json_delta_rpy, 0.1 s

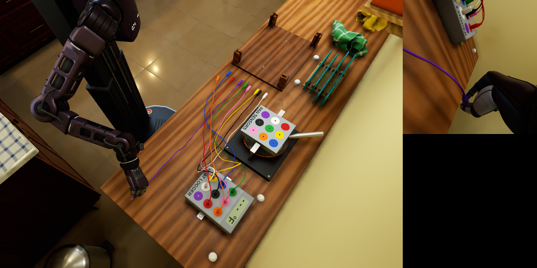R 205 -587 75, -26 -45 -85, 82 -57 5, 3, tips 13 27 104, 13 49 106, 5 37 55, -8 35 50, -18 35 44. Base. Camera 476 -764 942, -7 46 -89, 99 12 -2

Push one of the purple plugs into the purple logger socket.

{"arm": {"position": {"x": 8.3, "y": 0.9, "z": 7.8}, "rotation": {"roll": 2.4, "pitch": -3.1, "yaw": -1.4}, "grip": 0.00}}
